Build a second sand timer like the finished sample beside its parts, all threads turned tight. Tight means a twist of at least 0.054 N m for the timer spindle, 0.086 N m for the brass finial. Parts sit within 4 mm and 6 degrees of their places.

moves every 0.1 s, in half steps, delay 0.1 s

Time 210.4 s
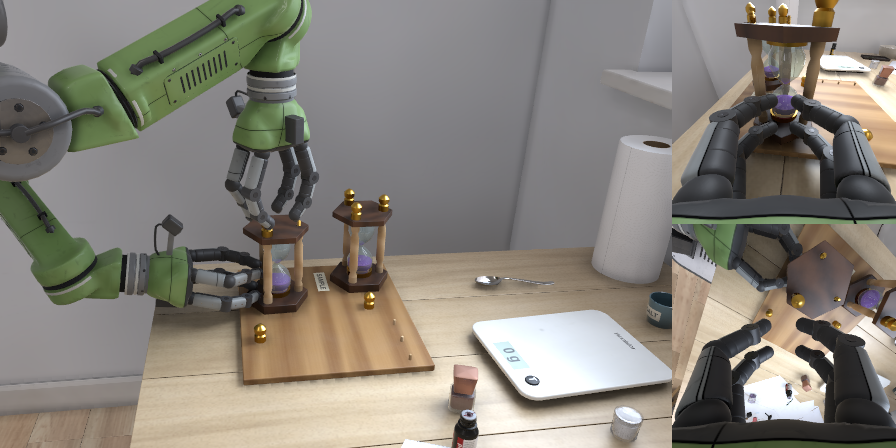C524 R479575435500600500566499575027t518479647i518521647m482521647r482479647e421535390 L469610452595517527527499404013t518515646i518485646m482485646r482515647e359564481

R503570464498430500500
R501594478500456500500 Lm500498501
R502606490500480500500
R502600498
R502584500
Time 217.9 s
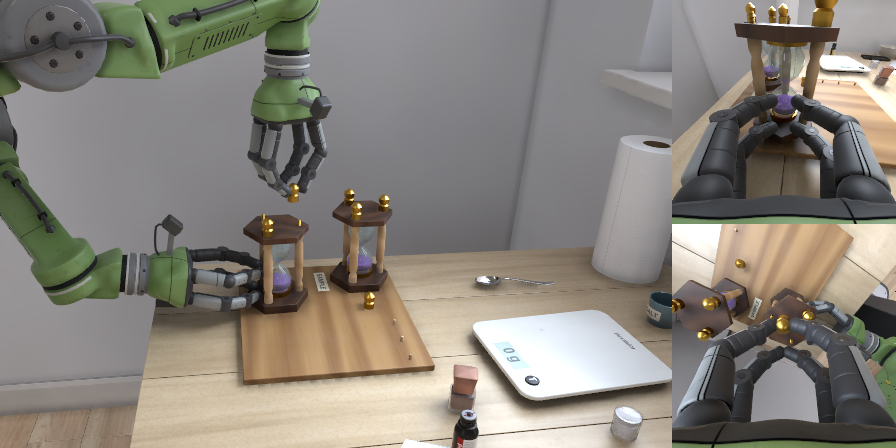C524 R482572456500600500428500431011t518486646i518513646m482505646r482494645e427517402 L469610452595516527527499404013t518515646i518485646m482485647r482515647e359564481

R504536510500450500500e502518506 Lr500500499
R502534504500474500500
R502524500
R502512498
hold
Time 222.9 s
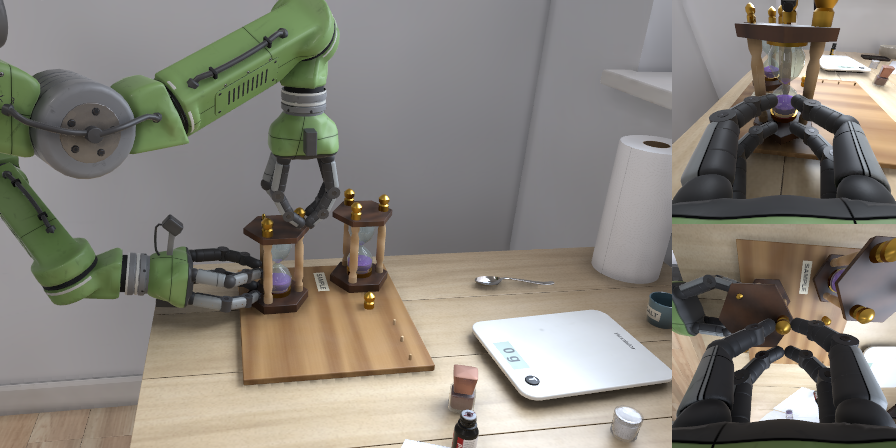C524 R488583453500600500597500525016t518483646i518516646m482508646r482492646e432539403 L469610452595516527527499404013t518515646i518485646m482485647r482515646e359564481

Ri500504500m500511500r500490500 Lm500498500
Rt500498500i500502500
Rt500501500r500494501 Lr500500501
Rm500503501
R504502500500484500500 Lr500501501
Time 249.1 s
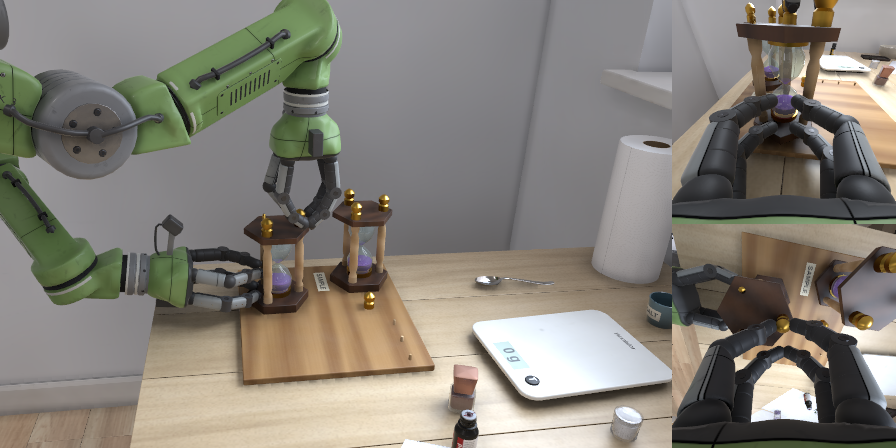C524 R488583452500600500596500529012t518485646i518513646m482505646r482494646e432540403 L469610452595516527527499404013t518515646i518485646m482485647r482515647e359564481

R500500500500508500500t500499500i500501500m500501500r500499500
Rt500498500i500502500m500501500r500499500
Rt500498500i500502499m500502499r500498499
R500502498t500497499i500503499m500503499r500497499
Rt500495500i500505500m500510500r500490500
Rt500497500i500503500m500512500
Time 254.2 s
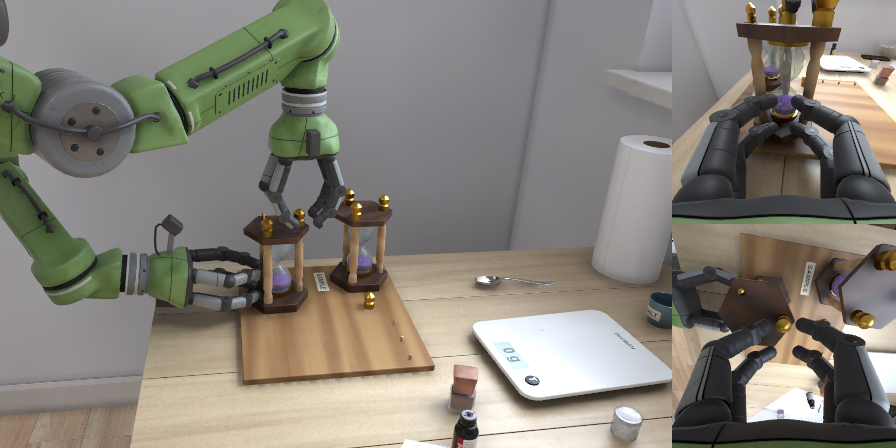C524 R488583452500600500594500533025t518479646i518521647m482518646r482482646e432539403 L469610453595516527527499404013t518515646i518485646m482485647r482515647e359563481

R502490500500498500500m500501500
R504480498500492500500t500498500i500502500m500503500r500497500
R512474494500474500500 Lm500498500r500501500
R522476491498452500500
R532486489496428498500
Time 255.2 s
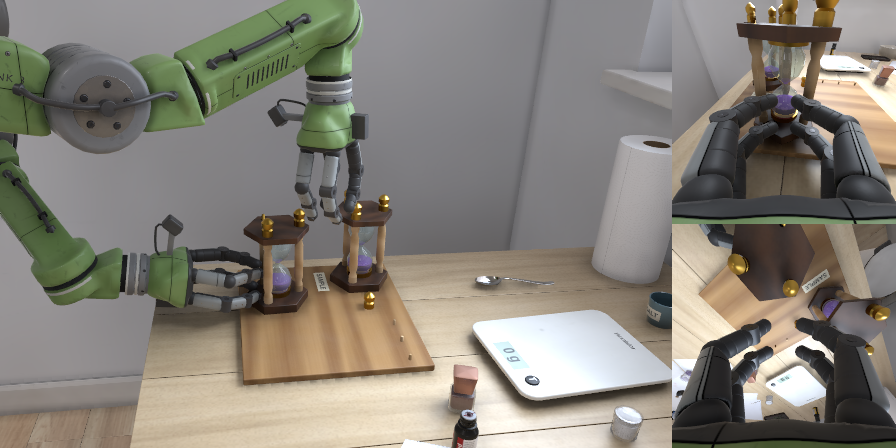C524 R499579449505600498531500595027t518479646i518521647m482521646r482478646e437532403 L469610452595516527527499404013t518515646i518485646m482486646r482516647e359563481

R530510487502396494500 Lm500497501
R526512487502400494500
R522528491502416494500
R520548495502436496500
R514574502502460498500 Lm500498501
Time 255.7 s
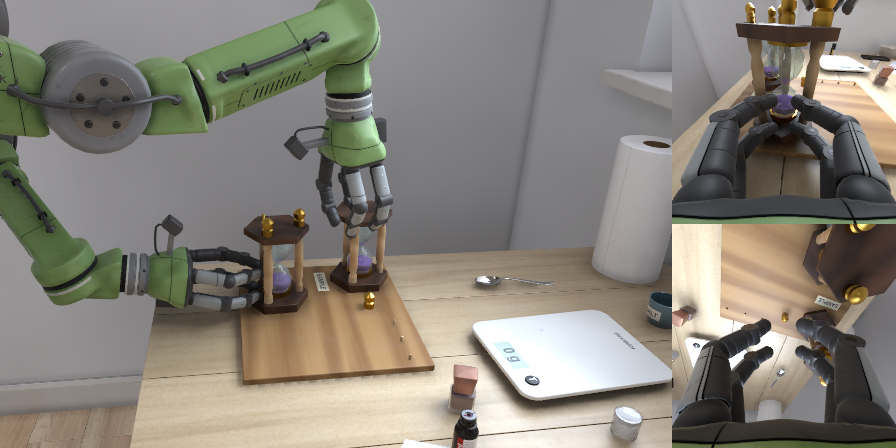C524 R506583446509599506444500583027t518479646i518521647m482521646r482478646e438531399 L469610452595516527527499404013t518515646i518485646m482485646r482515647e359563481

R512592506502482498500
R510592506
R506578506
R504552504
R502530502 Lr500500499
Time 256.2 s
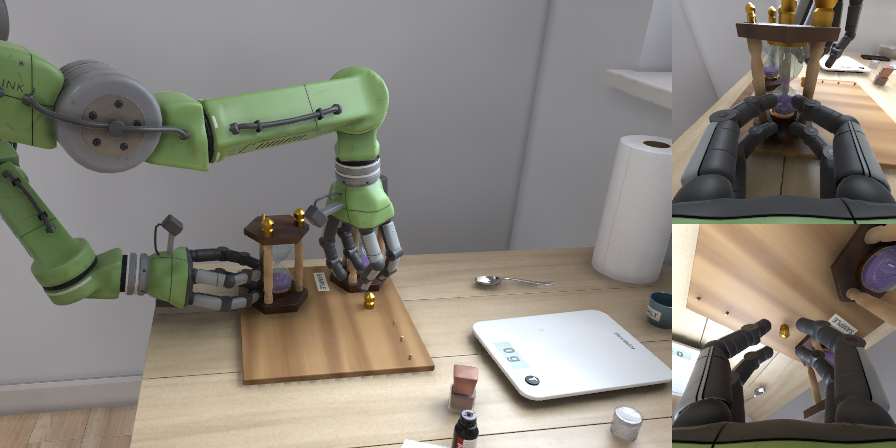C524 R510604447508599508429500571027t518479646i518521647m482521646r482478646e440536400 L469610452595516527527499404013t518515646i518485646m482485646r482515647e359563481

hold
R500504500500500500500
hold
hold
R500500500
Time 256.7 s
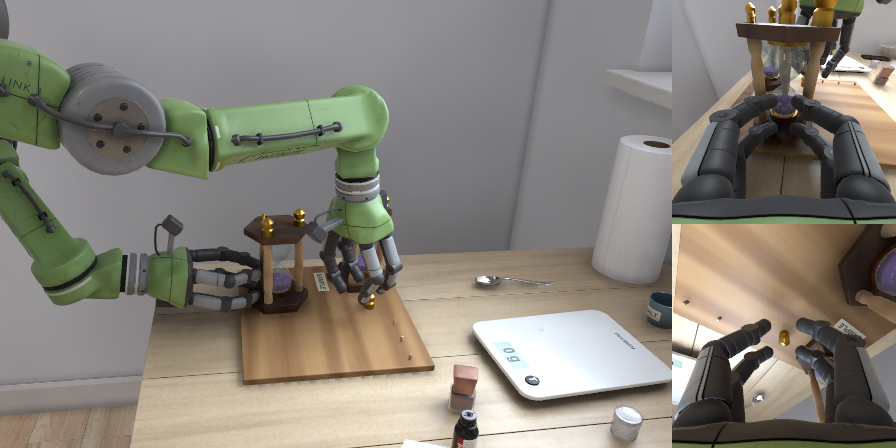C524 R510608448508599509430500571027t518479646i518521647m482521646r482478646e441537400 L469610452595516527527499404013t518515646i518485646m482485646r482515646e359563481

Lm500498502r500500501
hold
hold
hold
Lm500497501
hold
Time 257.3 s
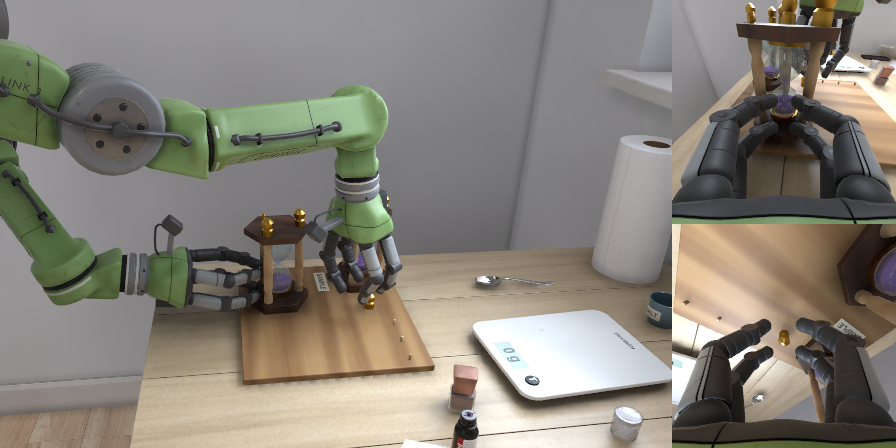C524 R510608448509599509430500571027t518479646i518521647m482521646r482478646e441537400 L469610452595516527527499404013t518515646i518485646m482485647r482515647e359563481

R502506500
R502512500
R502520502
R502524502t500502500i500498500m500499500r500501500 Lr500500499
R502522502t500504500i500495500m500496500r500504500 Lm500497500
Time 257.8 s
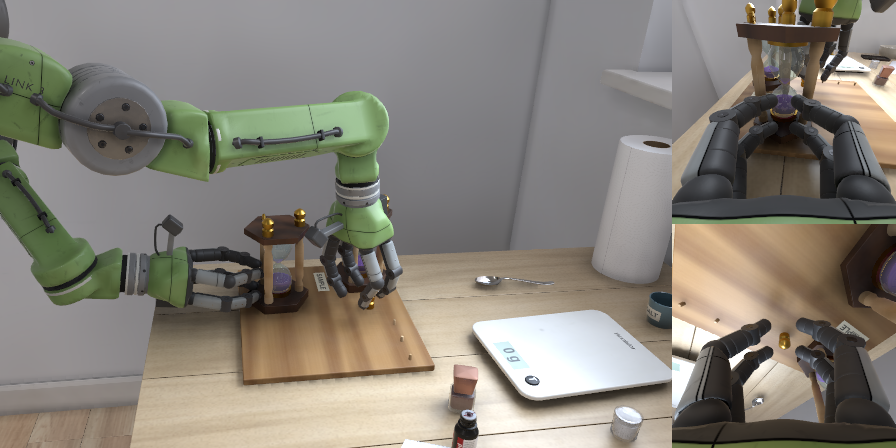C524 R510611448508599508430500571027t518479646i518521647m482521646r482478646e442537401 L469610452595516527527499404013t518515646i518485646m482485647r482515647e359563481

R502516500t500504500
Rt500504500i500495500m500496500r500504500
Rt500504500i500495500m500496500r500504500
Rt500504500i500495500m500496500r500504500
Rt500504500i500495500m500496500r500504500
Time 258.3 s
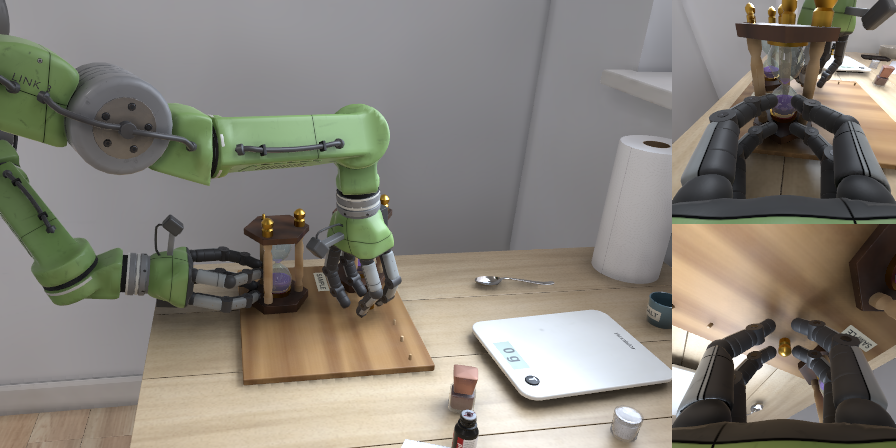C524 R510614448508599509430500571015t518484646i518515647m482517646r482483646e442537401 L469610452595516527527499404013t518515646i518485646m482485646r482515646e359563481

Rt500504500i500495500m500499500r500504500 Lr500501501
Rt500504500i500495500m500501500r500499500
Rt500504500i500495500
Rt500504500i500495500
Rt500504500i500496500 Lm500498502
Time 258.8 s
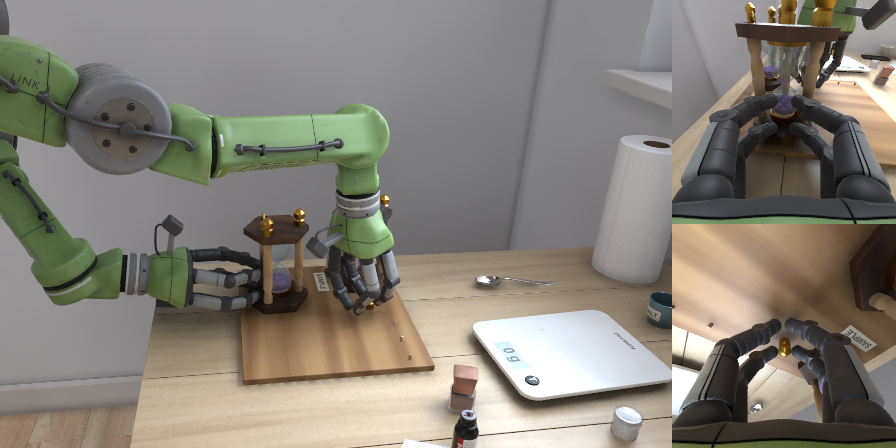C524 R510614448509599509430500571002t518491646i518508647m482516647r482484647e442537401 L469610452595516527527499404013t518515646i518485646m482485646r482515646e359563481

Rt500504500 Lr500501501
Rt500503498i500494497m500494498r500506498
Rt500502500i500497499m500499500r500501500
Rt500503500m500499500r500501500
Rt500504499i500494498m500496499r500504499
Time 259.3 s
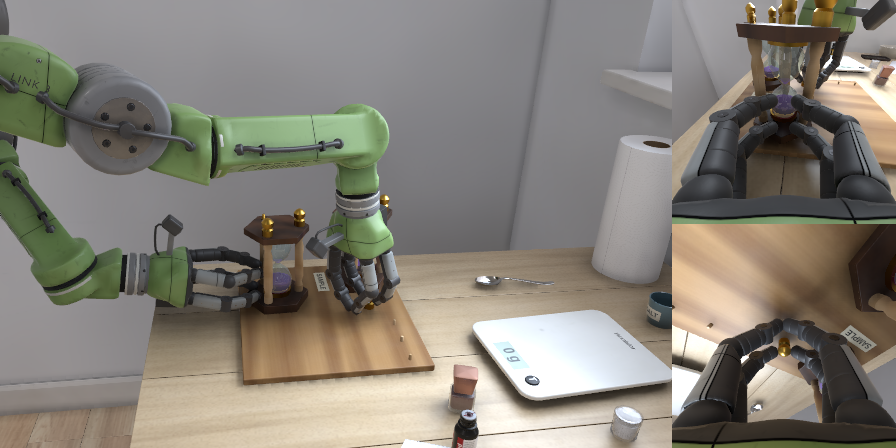C524 R510614448508599509430500571000t518493647i518506647m482516646r482484646e442537401 L469610452595516527527499404013t518515646i518485646m482485647r482515647e359563481

Ri500493497
R500500500t500505498i500492497m500495499r500505499 Lm500498501
R500490500i500492497
R498474498500498500500 Lr500501500
R492446500500488500500m500495498r500505498
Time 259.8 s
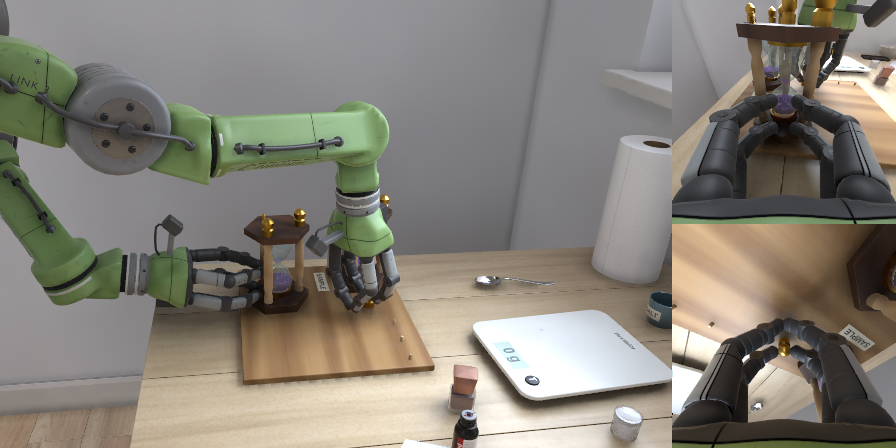C524 R510613448508599509429500571000t518494647i518506647m482515647r482485647e442537401 L469610452595516527527499404013t518515646i518485646m482485647r482515647e359563481

R486420504500474500500t500504498i500493497
R476402513500452500500
R469394521500432500500t500503498e492462504 Lm500497500e498502500
R465392525500416502500
R463394527498408502500i500494497
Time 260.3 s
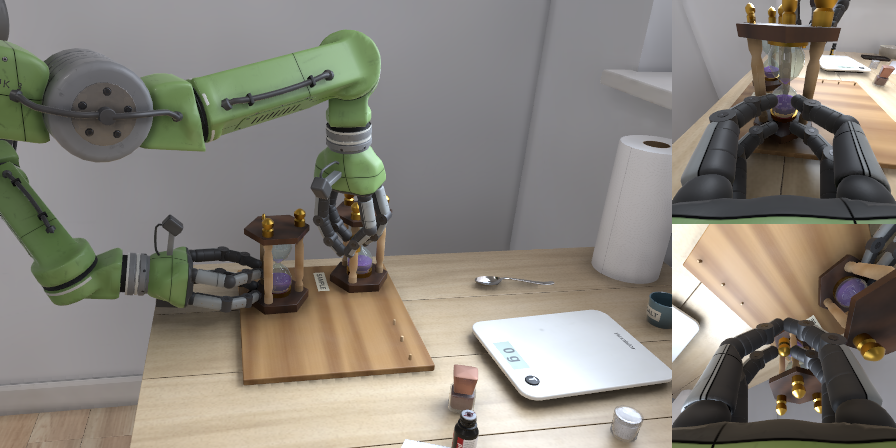C524 R504589451505599512407501537000t518494647i518506647m482515646r482485646e438533400 L469610452595516527527499404013t518515646i518485646m482485647r482515647e359563481

R459414527498404502500
R457438525500400502500 Lm500498501
R457466523500396500500
R459486521500394500500t500503498
R459498519500392502500
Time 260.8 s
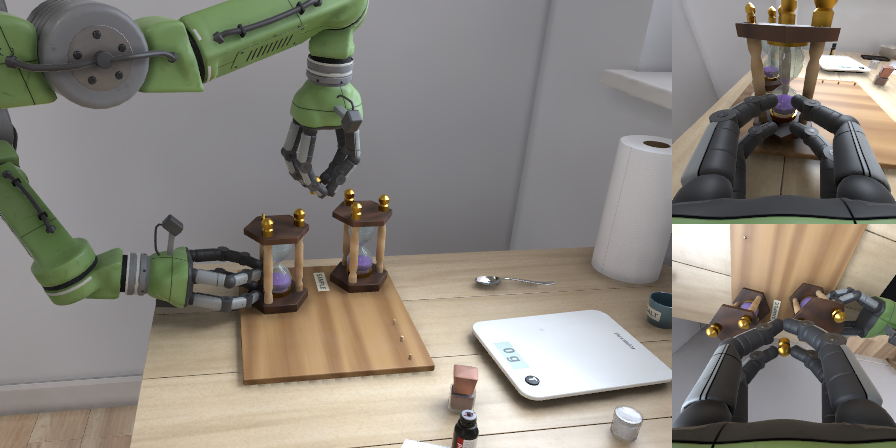C524 R493572458494599511414501448000t518493647i518506647m482515646r482485646e437521403 L469610452595516527527499404013t518515646i518485646m482485646r482515647e359563481

R461498517500392502500
R462500515500392500500e491486518
R464500513500392500500i500495498e489496518
R468500513500392500500e489498518
R470500513500392500500t500503499i500496498e489498518
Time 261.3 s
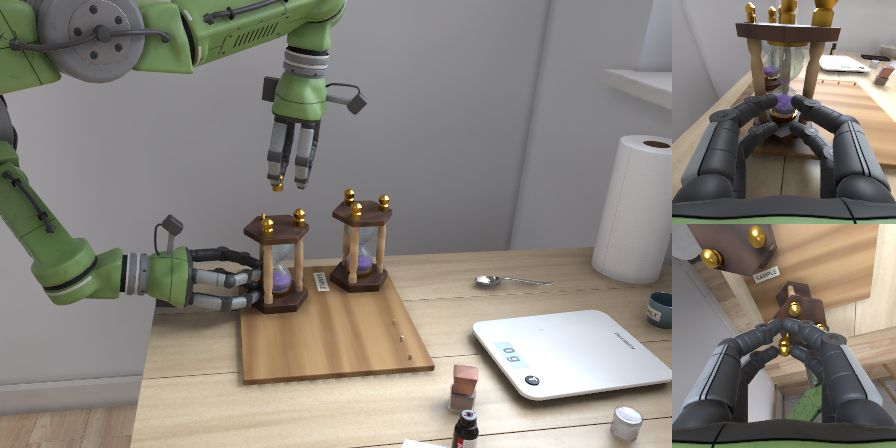C524 R482572462488599500498500400000t518493646i518505647m482515646r482485646e435516408 L469610452595517527527499404013t518515646i518485646m482485646r482515647e359564481

R474506511500398500500e487498516
R478512511500406500500e486504514
R486524508500426500500
R492536506500450502500t500502498 Lm500498501
R496534504500476502500 Lm500498502
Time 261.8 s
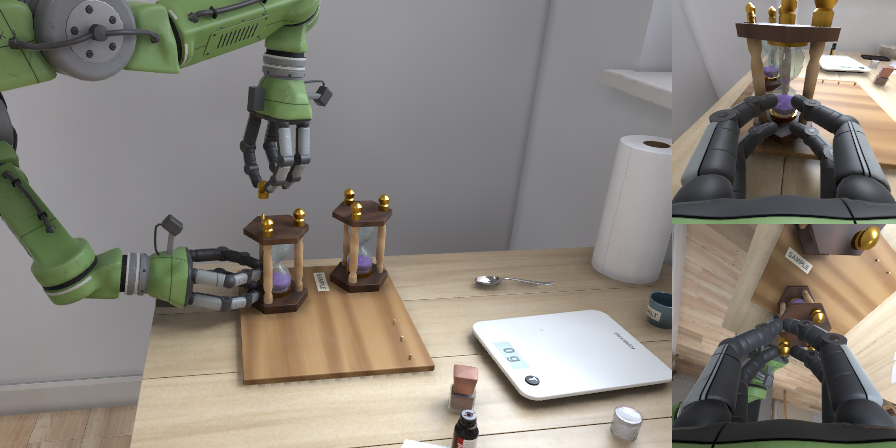C524 R476576464492599491572500430000t518493646i518506647m482515646r482485646e431517412 L469610452595516527527499404013t518515646i518485646m482485646r482515647e359564481

R498526502500492500500
R502512500
R502504498
hold
hold
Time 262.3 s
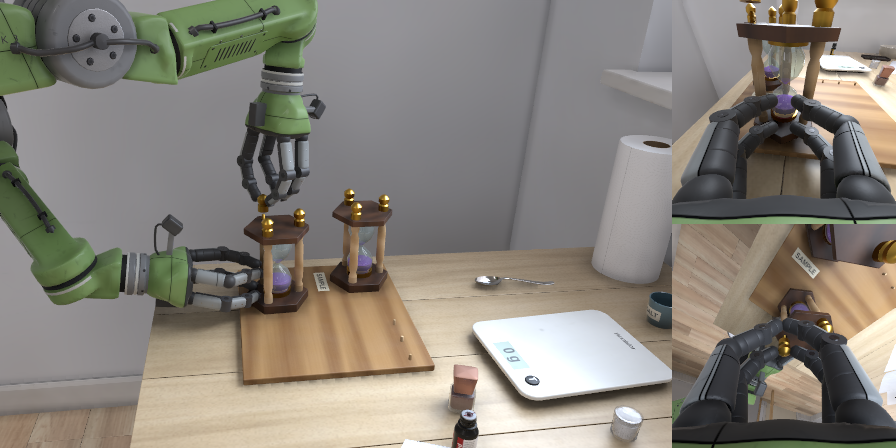C524 R476580465492599490576500436000t518492646i518505646m482515646r482485646e431519412 L469610453595516527527499404013t518515646i518485646m482485647r482515647e359564481

hold
hold
hold
Lm500497501
hold
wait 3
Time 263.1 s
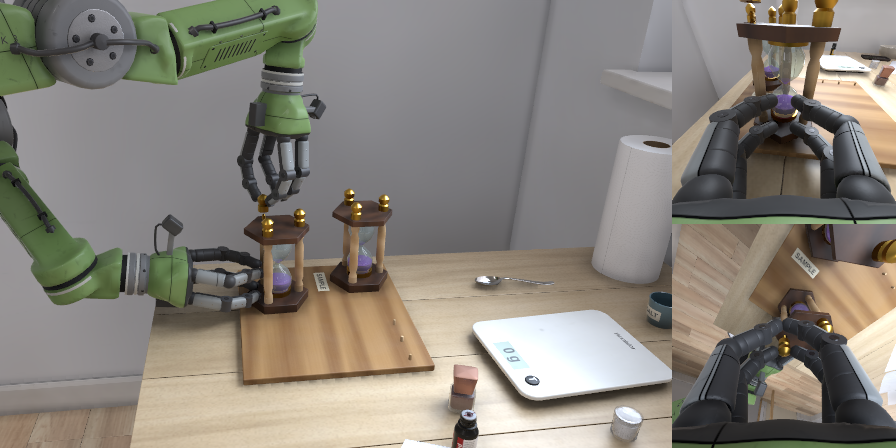C524 R476580465492599490576500435000t518492646i518505646m482515646r482485646e431519412 L469610453595516527527499404013t518515646i518485646m482485647r482515647e359564481

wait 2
R500502500 Lm500497500
R500504500 Lr500500499
R502508500
R502510500 Lm500497501
R502510498 Lr500500501
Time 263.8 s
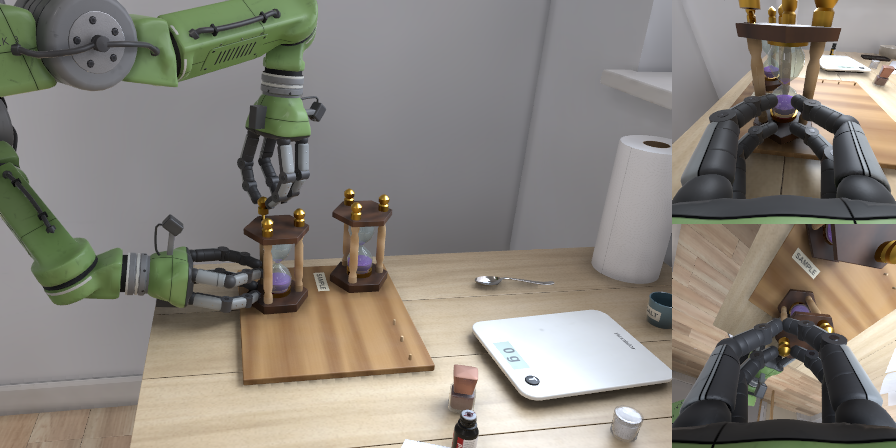C524 R476581465492599490576500435000t518492646i518505646m482515646r482485646e431519413 L469610452595516527527499404013t518515646i518485646m482485646r482515646e359564481

R500508498 Lr500500501
R500508498
hold
R502502500
Ri500497498
hold
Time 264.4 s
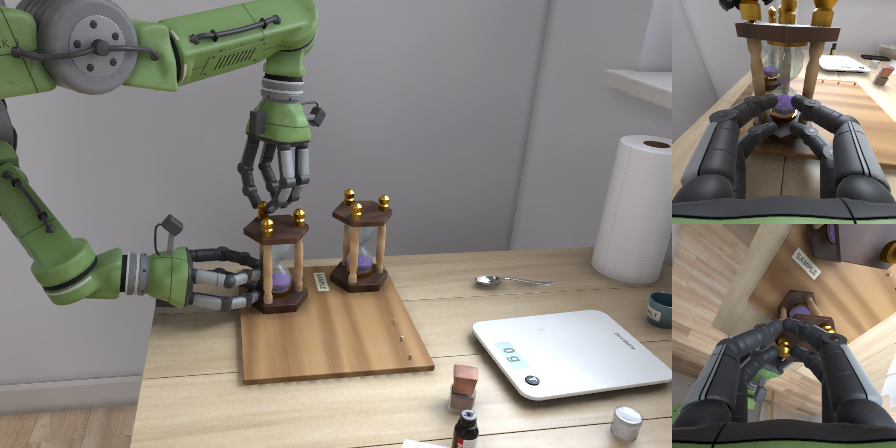C524 R476583465492599490576500435000t518492646i518505646m482514646r482485646e431520413 L469610452595516527527499404013t518515646i518485646m482484646r482514646e359564481

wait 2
Lm500498502
Lr500501501
hold
Lm500498501
Lr500501500
hold
Rt500499500i500500499m500497499r500503499
Rt500491501i500509501m500502500r500498500
Rt500485501i500517501m500506500r500494500 Lr500501500
Rt500486500i500517501m500507500r500494500
Rt500492500r500495500
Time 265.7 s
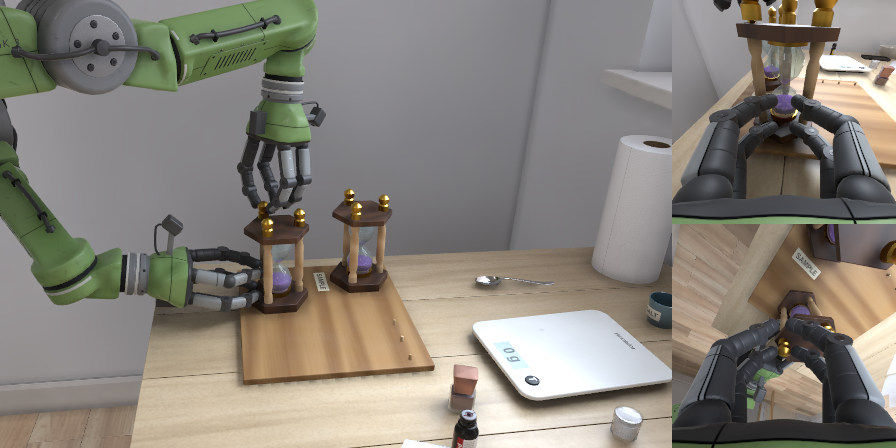C524 R476583465492599490576500435012t518484646i518513647m482517646r482483646e431520413 L469610453595516527527499404013t518515646i518485646m482485647r482515647e359564481

Ri500505500
R496500494502506498500i500501500m500501500
R488500488506516496500t500501500 Lm500498500
R479500481508526494500i500499500
R473498475510534490500t501500500
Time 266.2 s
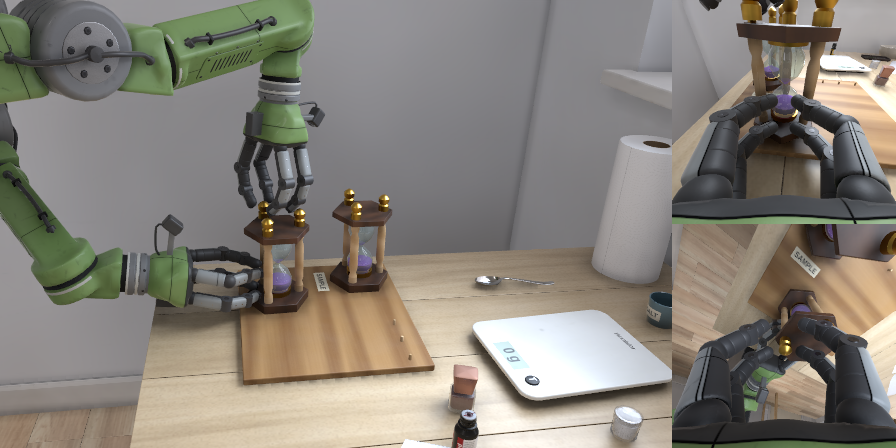C524 R474583463494600494571500430030t518477646i518523647m482522646r482478646e427524408 L469610453595516527527499404013t518515646i518485646m482485647r482515647e359564481

R473498475508532490500t500504500i500495500m500496500r500504500
R477498481506526494500i500495500 Lm500498501
R488498490502516496500t500504500i500495500m500496500r500504500
R498500496t500504500i500494500m500496500r500504500
Rt500504500i500495500m500496500r500504500
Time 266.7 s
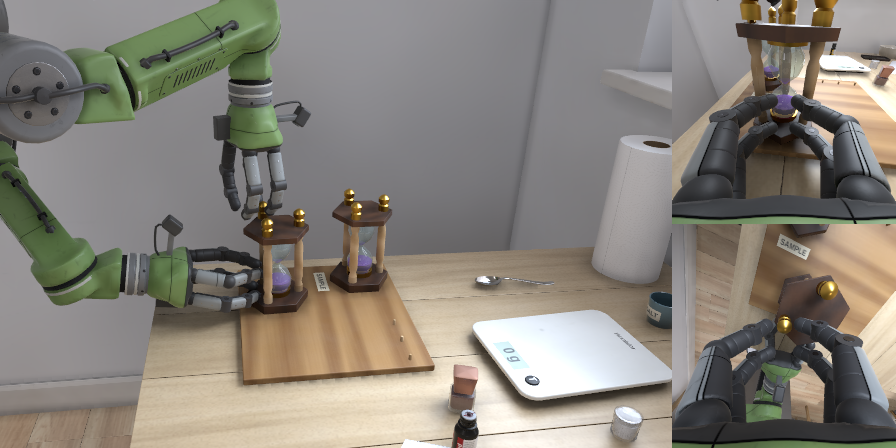C524 R469582459500600500554500416022t518481646i518519647m482518646r482482646e420530401 L469610452595516527527499404013t518515646i518485646m482485646r482515646e359564481

R502502500500500502500t500504500i500494499m500496500r500504500
Rt500504500i500499499m500496500r500504500
Rt500499500m500496500r500504500
Rt500499500m500496500r500504500
Rm500496500r500504500 Lr500501501
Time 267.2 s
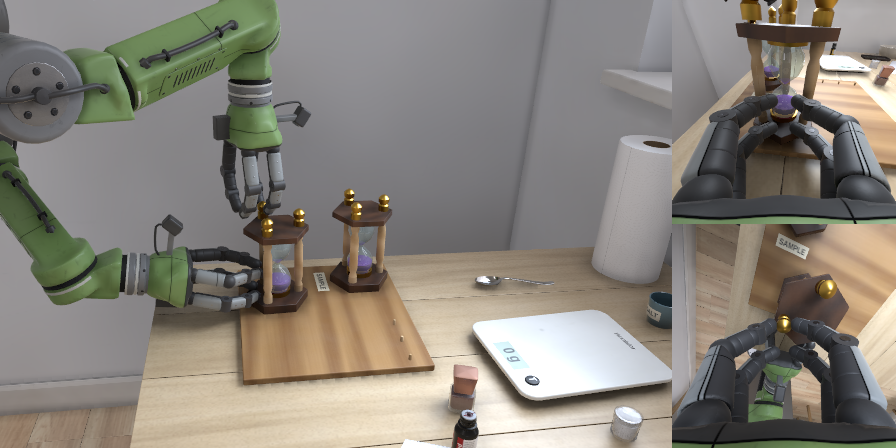C524 R469582459500600500553500415015t518484647i518516647m482512646r482488646e420530401 L469610452595516527527499404013t518515646i518485646m482485646r482515646e359564481

Ri500500501m500496500r500504500
Rm500496500r500504500
Rm500495500r500505500
Rt500501500i500497499m500499500r500501500
Rt500506498i500490496m500493497r500507497
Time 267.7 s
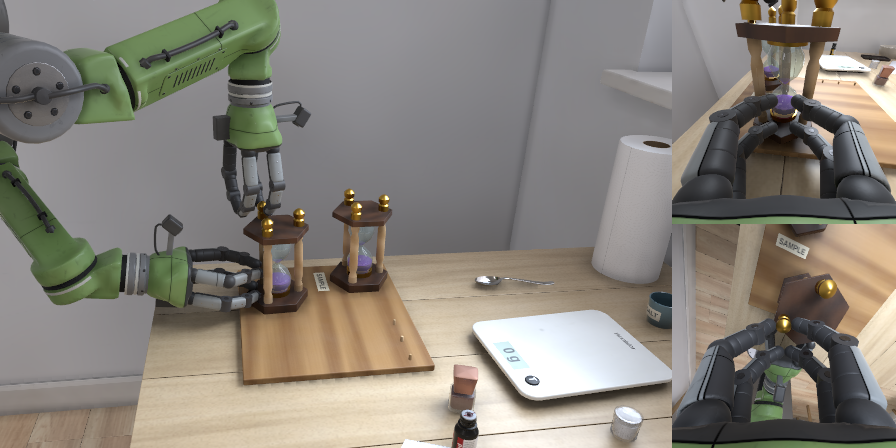C524 R469583459500600500553500415015t518484647i518515647m482507647r482493647e420530401 L469610452595516527527499404013t518515646i518485646m482485646r482515647e359564481

Rt500511496i500484493m500487493r500513493
Rt500512495i500482492m500484492r500516492
Ri500483493 Lm500498501
hold
Lm500498501r500501500
R502500500500502500500 Lm500498502
R500500502500518500500
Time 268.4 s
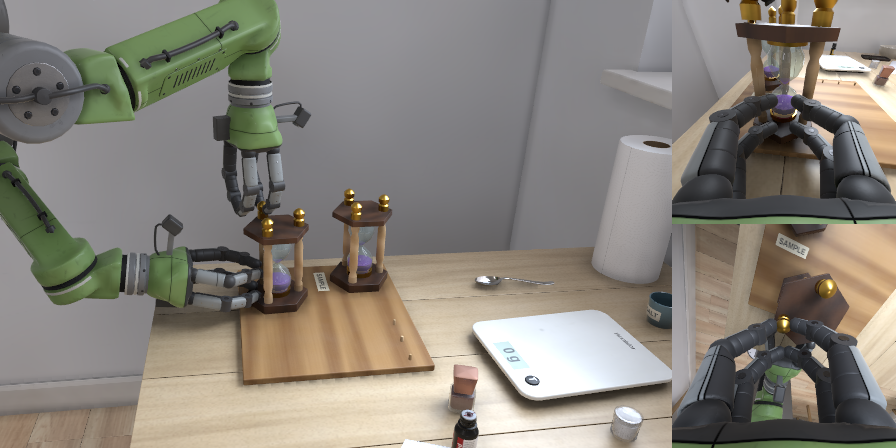C524 R469583459500600500553500415011t518486646i518514646m482506646r482495646e420530401 L469610452595517527527499404013t518515646i518485646m482485646r482515647e359564481

R498500504500540500500
R496500510500570500500
R496500514500594500500
R501500516500606500500
R505500518500610500500
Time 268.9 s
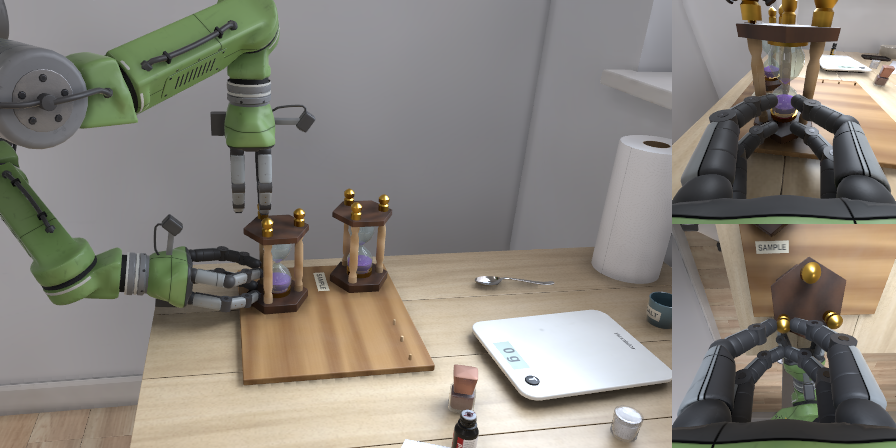C524 R468583461500600500507500400011t518486646i518514646m482506646r482495646e421532402 L469610453595517527527499404013t518515646i518485646m482485647r482515647e359564481

R507500516500612500500
R510500514500612500500 Lm500497501
R512500512500612500500
R514500510500610500500
R518500505500610500500
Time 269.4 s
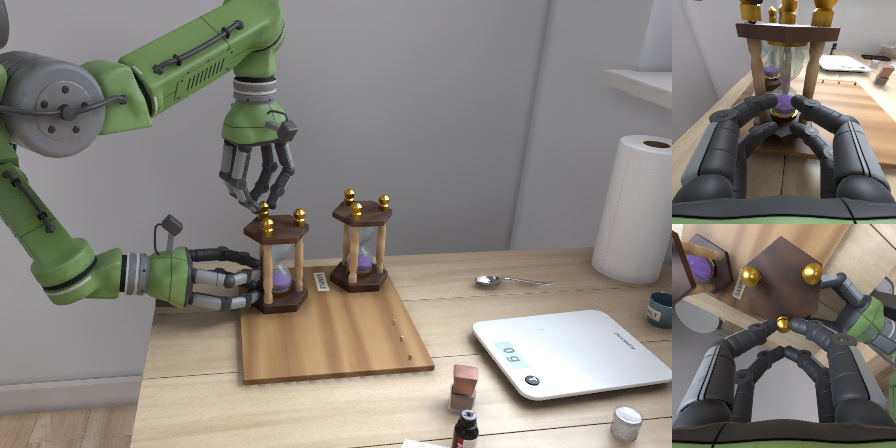C524 R470583465500600500418500443011t518486646i518514646m482506646r482495646e423535406 L469610453595516527527499404013t518515646i518485646m482485647r482515647e359564481

R518500501500612500500
R518500497500612500500 Lm500498500
R518500495500608500500
R514500494500590500500
R510500494500568500500t500509496i500486494m500488494r500512494
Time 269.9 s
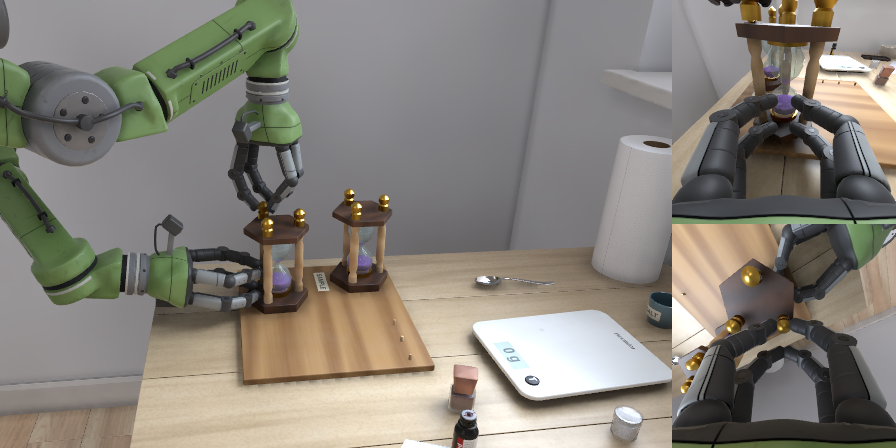C524 R475583465500600500409500540011t518486646i518514646m482506646r482495646e427538408 L469610453595516527527499404013t518515646i518485646m482485647r482515646e359564481

R506500496500542500500t500504499i500494498m500495498r500505498
R502500498500518500500t500499500i500501500m500501500r500499500
R500500500500488500500t500499500i500501500m500501500r500499500
R496500502500460500500t500498500i500502500m500502500r500498500
R490502504500430500500t500498500i500502500m500502500r500498500
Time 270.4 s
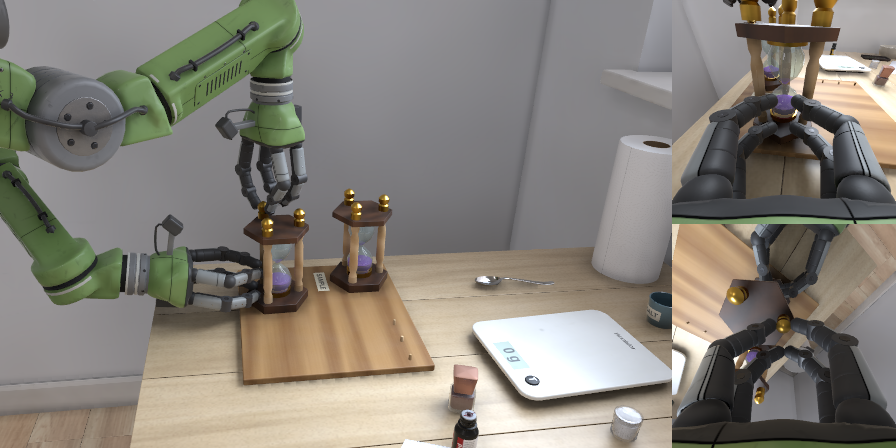C524 R476583464500600500425500566015t518485646i518515647m482507646r482493646e427539408 L469610453595516527527499404013t518515646i518485646m482485646r482515646e359564481

R486502506500404500500t500496500i500504500m500505500r500495500
R484500503500392500500t500496500i500504500m500510500r500490500
R484498501500388500500t500498500i500502500m500510500r500490500
R484502497500388500500 Lm500499501
R486502492500388500500
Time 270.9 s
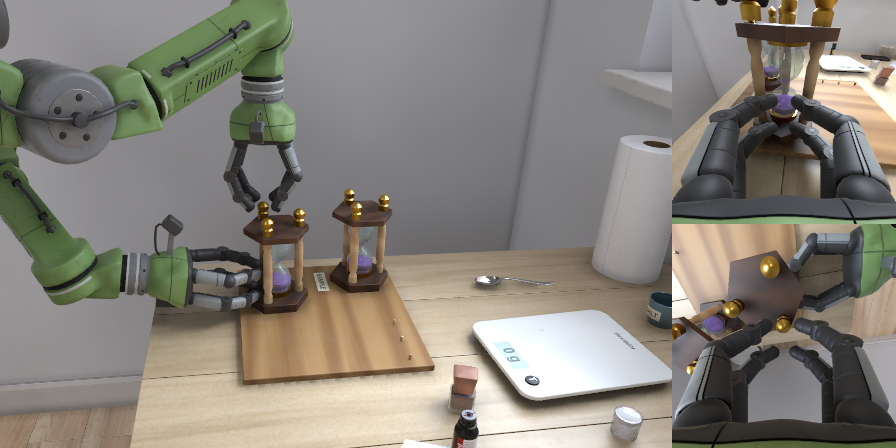C524 R472583466500600500401500486024t518480646i518520647m482516646r482485646e425537407 L469610453595516527527499404013t518515646i518485646m482485646r482515646e359564481

R488500490500388500500
R490500488500388500500
R493500484500388500500
R495500482500388500500
R499500482500388500500 Lm500498501
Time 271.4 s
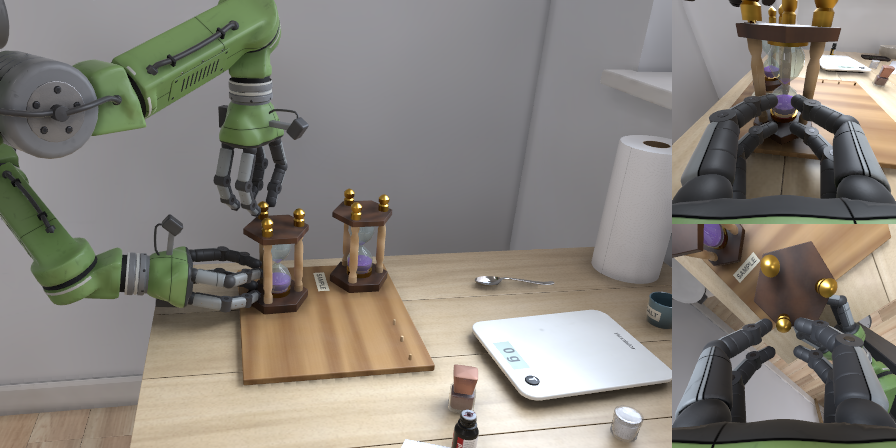C524 R469583463500600500462500408023t518480646i518520647m482519646r482481646e421535404 L469610453595516527527499404013t518515646i518485646m482485646r482515647e359564481

R501502484500390500500t500501500i500498500r500501501e494478486 Le498500502
R504502486500408500500t500505500i500495500m500496501r500504501
R506500490500432500500i500495500r500504500
R504500494500462500500t500505500i500495500m500496500r500506500
Rt500505500i500494500m500494500r500506500
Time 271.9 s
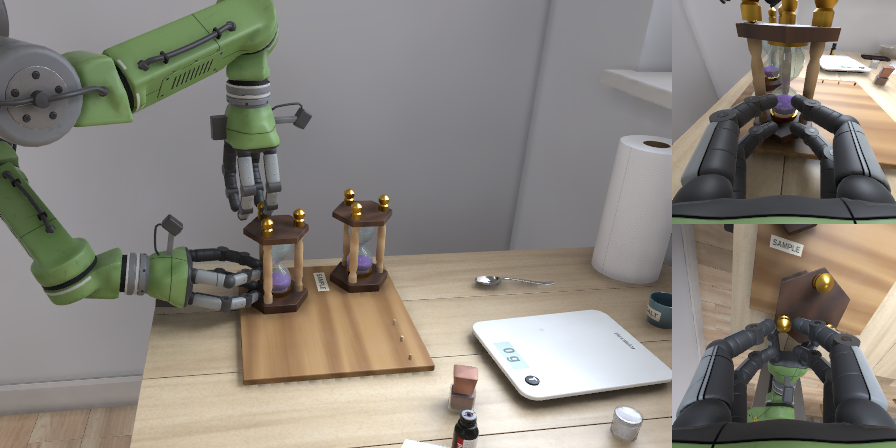C524 R469583459500600500548500412016t518484646i518516647m482517647r482484647e420530401 L469610452595516527527499404013t518515646i518485646m482485646r482515647e359564481

R502500500500498500500t500499500i500499500m500494500r500505500
Rt500499500i500500499m500495500r500506500 Lr500500501
Rm500494500r500506500
Rm500494500r500506500
Rm500494500
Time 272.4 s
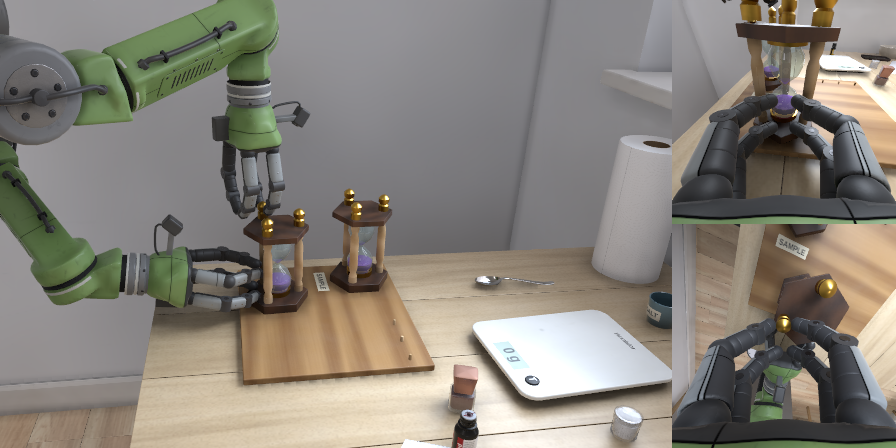C524 R469583459500600500553500415016t518484647i518516647m482510647r482492647e420530400 L469610452595516527527499404013t518515646i518485646m482485647r482515647e359564481

Rt500505498i500493498m500495497r500505497 Lm500498501
Rt500509496i500487495m500489493r500511493
Rt500512495i500482493m500485491r500516491
Lr500501500
Lm500499501
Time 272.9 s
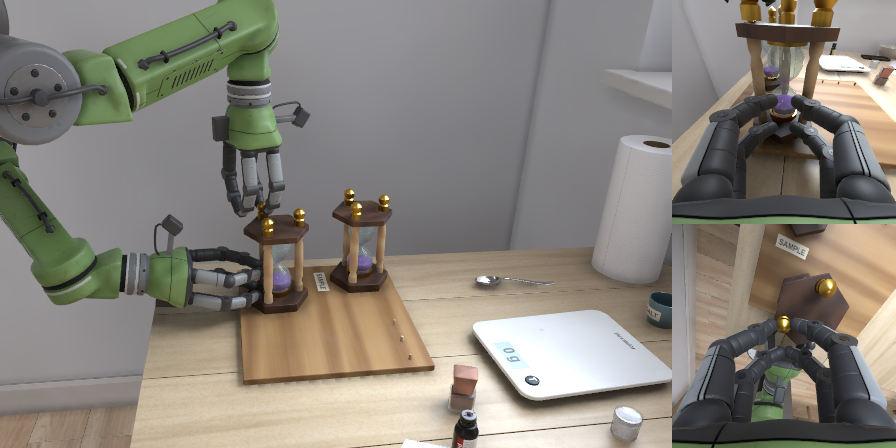C524 R469583459500600500553500415012t518486646i518514646m482506646r482495646e420530400 L469610452595516527527499404013t518515646i518485646m482485647r482515647e359564481

hold
hold
R500500502500518500500
R498500506500540500500 Lr500500499
R496500510500570502500 Lm500498501
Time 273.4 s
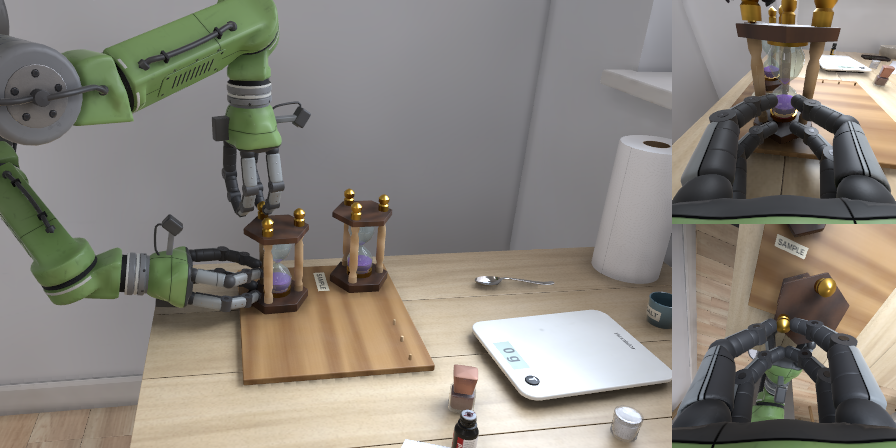C524 R469583459500600500549500413012t518486646i518514646m482506646r482495646e420530401 L469610453595516527527499404013t518515646i518485646m482485647r482515647e359564481

R498500514500594502500
R501500518500608500500
R505500518500610500500
R507500516500610500500
R510500514500610500500
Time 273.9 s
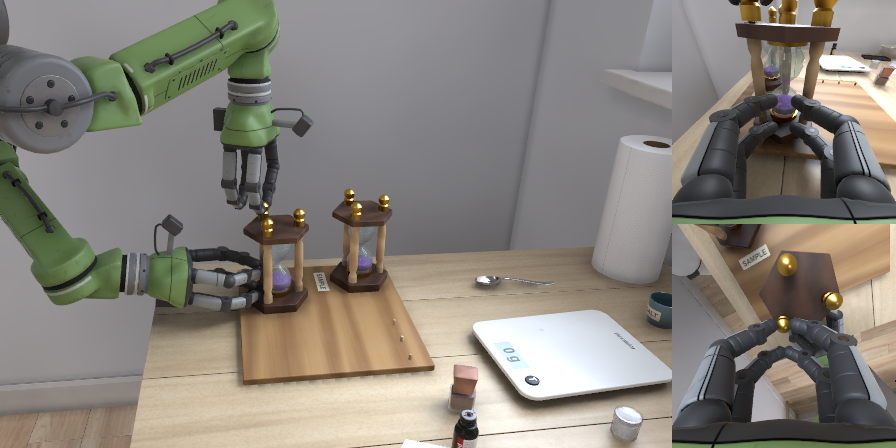C524 R469583463500600500467500406012t518486646i518514646m482506646r482495646e421534404 L469610453595516527527499404013t518515646i518485646m482485647r482515646e359564481

R514500512500612500500 Lr500500501
R516500509500612500500
R518500505500612500500
R518500501500612500500
R518500499500610500500 Lr500501500
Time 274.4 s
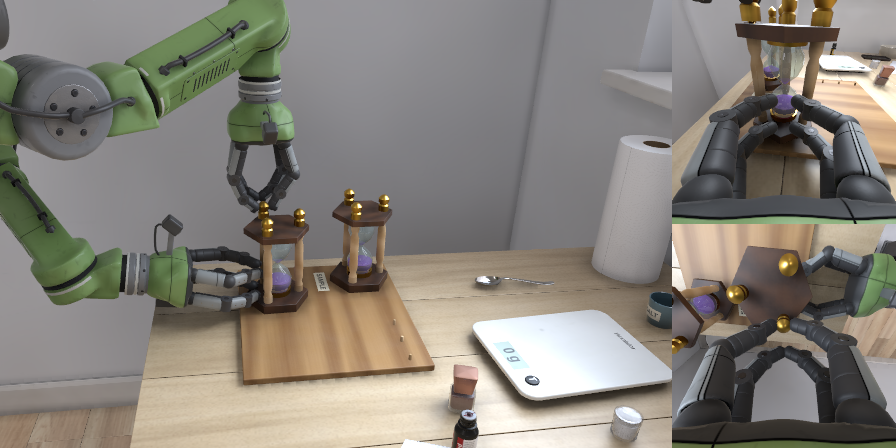C524 R472583466500600500402500480012t518486646i518514646m482506646r482495646e425536407 L469610453595516527527499404013t518515646i518485646m482485647r482514647e359564481

R518500495500608500500 Lm500499500
R514500494500592500500
R510500494500568500500t500509497i500486494m500488494r500512494
R506500494500540500500t500504499i500494498m500495498r500505498
R504500496500518500500t500499500i500501500m500501500r500499500
